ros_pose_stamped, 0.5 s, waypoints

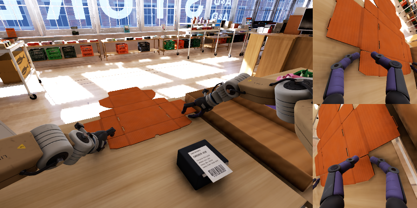R 610 -496 25, 61 29 -74, -34 -75 -57, 27, tips 0 -23 146, 0 20 146. L 617 -90 25, 66 -42 -62, 6 -80 60, 27, tips 0 23 146, 0 -20 146. Base. Head -28 30. Camera 110 -46 467, 76 -41 -50, -47 -88 0
right_pose: {position: {x: 0.6104, y: -0.4963, z: 0.0246}, orientation: {x: -0.895, y: 0.261, z: -0.269, w: 0.242}}
right_gripper: {position: 0.0270}
right_thumb: {thumb_x: 0.0000, thumb_y: -0.0232, thumb_z: 0.1465}
right_index: {index_x: 0.0000, index_y: 0.0204, index_z: 0.1456}
left_pose: {position: {x: 0.6174, y: -0.0896, z: 0.0251}, orientation: {x: 0.889, y: 0.140, z: 0.327, w: 0.287}}
left_gripper: {position: 0.0271}
left_thumb: {thumb_x: 0.0000, thumb_y: 0.0233, thumb_z: 0.1463}
left_index: {index_x: 0.0000, index_y: -0.0204, index_z: 0.1460}
base: {forward: 0.0000, left: 0.0000, turn_left: 0.000}
head: {pan: -0.493, tilt: 0.525}

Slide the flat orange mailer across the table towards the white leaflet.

right_pose: {position: {x: 0.6111, y: -0.4881, z: 0.0250}, orientation: {x: -0.895, y: 0.261, z: -0.268, w: 0.243}}
right_gripper: {position: 0.0327}
right_index: {index_x: 0.0000, index_y: 0.0265, index_z: 0.1481}
left_pose: {position: {x: 0.6162, y: -0.1018, z: 0.0260}, orientation: {x: 0.890, y: 0.140, z: 0.325, w: 0.288}}
left_gripper: {position: 0.0328}
left_thumb: {thumb_x: 0.0000, thumb_y: 0.0240, thumb_z: 0.1461}
left_index: {index_x: 0.0000, index_y: -0.0267, index_z: 0.1471}
base: {forward: 0.0000, left: -0.0001, turn_left: 0.000}
